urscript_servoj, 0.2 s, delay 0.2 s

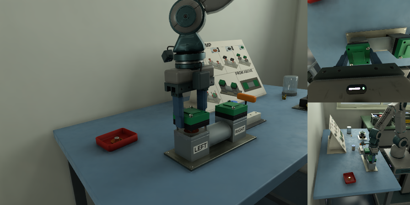R joints -12 13 25 114 -7 55 40, 405 235 98, 0 -1 -100, 2 -100 1, 60. Torso joints 430. Base. Camera 44 563 275, 82 -51 -26, -55 -83 -6
servoj([-0.2178, 0.2185, 0.4349, 1.9955, -0.1207, 0.9583, 0.6932])
rq_move(117)
set_torso([0.430])
set_base([0.000, 0.000, 0.0000])

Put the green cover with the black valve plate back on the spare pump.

servoj([-0.2244, 0.2369, 0.4307, 2.0134, -0.1328, 0.9234, 0.7045])
rq_move(140)
